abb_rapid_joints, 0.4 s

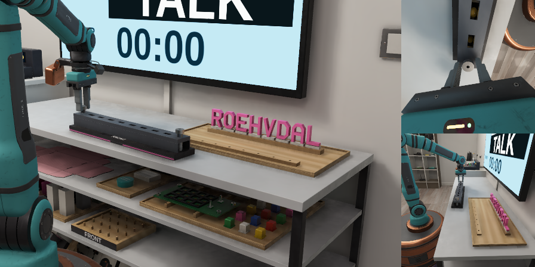R joints -60 -8 121 0 67 -76, 307 421 83, 0 0 -100, -70 -72 0, 34. Base. Camera 14 -1197 416, 40 88 -25, 91 -41 3
MoveAbsJ [-59.9,-8.1,120.5,-0.3,67.3,-75.8], vmax, fine, tool0;
g_MoveTo 34.2;
Set_base [0.0,0.0,0.0];

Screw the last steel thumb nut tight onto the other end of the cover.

MoveAbsJ [-59.8,-8.0,120.4,-0.1,67.5,-131.4], vmax, fine, tool0;
Set_base [0.0,0.1,0.0];
